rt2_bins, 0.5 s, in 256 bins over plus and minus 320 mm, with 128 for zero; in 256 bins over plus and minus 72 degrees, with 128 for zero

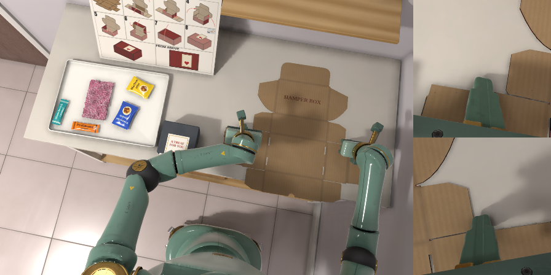R 579 -370 816, 43 0 -90, 2 -100 1, 0. L 569 -6 816, 55 0 -83, 2 -100 2, 0. Base. Camera 273 60 1923, 21 5 -98, 18 -98 -1

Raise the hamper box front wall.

0 115 131 128 127 128 130 254 112 131 128 128 128 130 255 128 128 128
